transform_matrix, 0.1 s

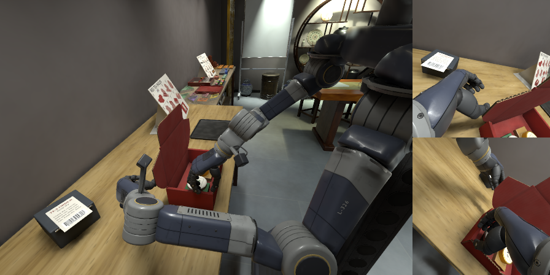R 449 169 889, 0 0 -100, 97 26 0, 30, tips 14 24 124, 21 69 125, 4 69 125, -13 70 121, -27 72 109. L 627 206 926, 1 -86 -50, -100 -2 0, 38, tips 15 -21 124, 21 -73 125, 4 -74 126, -13 -74 122, -27 -76 109. Base. Camera 334 584 1317, 21 -84 -49, -97 -22 -4
right matrix: -0.259 0.966 0.004 0.449 0.966 0.259 0.002 0.169 0.001 0.004 -1.000 0.889; gripper: 0.030; thumb: 0.014 0.024 0.124; index: 0.021 0.069 0.125; middle: 0.004 0.069 0.125; ring: -0.013 0.070 0.121; little: -0.027 0.072 0.109
left matrix: 0.010 -1.000 0.015 0.627 -0.504 -0.018 -0.863 0.206 0.864 0.001 -0.504 0.926; gripper: 0.038; thumb: 0.015 -0.021 0.124; index: 0.021 -0.073 0.125; middle: 0.004 -0.074 0.126; ring: -0.013 -0.074 0.122; little: -0.027 -0.076 0.109
base: 0.000 0.000 0.000

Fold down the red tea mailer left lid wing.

right matrix: -0.258 0.966 -0.002 0.448 0.966 0.258 -0.005 0.167 -0.005 -0.003 -1.000 0.874; thumb: 0.015 0.024 0.125; index: 0.021 0.070 0.125; middle: 0.004 0.070 0.125; ring: -0.013 0.069 0.121
left matrix: 0.006 -1.000 0.007 0.619 -0.504 -0.009 -0.864 0.208 0.864 0.002 -0.504 0.927; gripper: 0.042; thumb: 0.015 -0.019 0.124; index: 0.021 -0.075 0.125; middle: 0.004 -0.076 0.126; ring: -0.013 -0.076 0.122; little: -0.027 -0.078 0.109
